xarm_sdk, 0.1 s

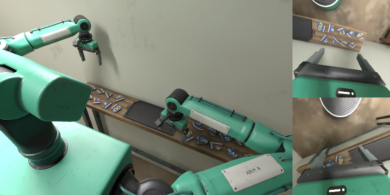R 436 -193 142, -1 0 -100, 27 96 -1, 110. L 619 374 285, -1 0 -100, 0 100 0, 110. Base. Camera -23 -271 780, 67 30 -68, 42 -91 0
right.set_servo_cartesian([436.0, -193.0, 142.3, -179.6, -0.3, 164.3])
right.set_gripper_position(850)
left.set_servo_cartesian([619.1, 373.8, 285.4, -179.8, -0.3, -179.9])
left.set_gripper_position(850)
base.move(0.0, 0.0, 0.0)

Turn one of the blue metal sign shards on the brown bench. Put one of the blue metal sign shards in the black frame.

right.set_servo_cartesian([433.9, -195.2, 142.9, -179.8, -0.3, 164.3])
left.set_servo_cartesian([616.6, 371.4, 287.8, -179.8, -0.2, -179.9])
base.move(7.0, 12.3, -1.0)
